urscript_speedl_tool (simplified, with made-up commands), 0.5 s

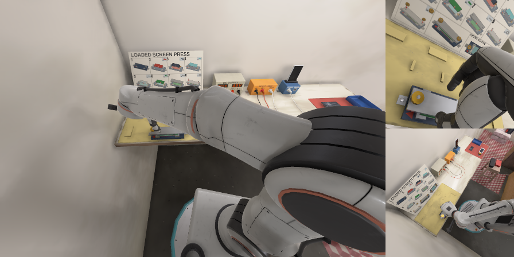R -162 500 434, 0 100 1, 20 -1 98, 30, tips 21 30 176, 21 103 178, 9 61 105, -14 57 93, -30 55 85. Base. Camera 588, 0 78 63, 100 0 0

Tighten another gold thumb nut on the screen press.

speedl(in_tool([-0.026, 0.007, 0.000, 0.02, 0.00, -0.70]), a=5)
rq_move(197)
set_thumb([0.000, 0.000, 0.000])
set_index([0.000, 0.000, 0.000])
set_middle([0.000, 0.000, 0.000])
set_ring([0.000, 0.000, 0.000])
set_little([0.000, 0.000, 0.000])
set_base([0.000, 0.000, 0.000])
